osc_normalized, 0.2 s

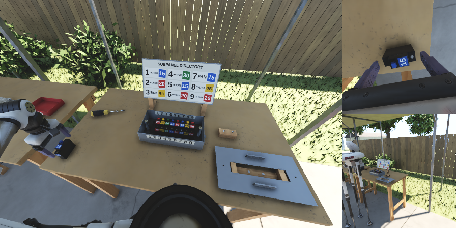R 455 576 70, 0 0 -100, -99 -10 0, 96. Base. Head 10 46. Camera 249 14 584, 69 12 -72, 18 -98 0

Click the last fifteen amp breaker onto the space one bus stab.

[0.003, -0.002, -0.115, 0.000, 0.000, 0.000, -0.75, 0.000, 0.000, 0.000, 0.000, 0.000]
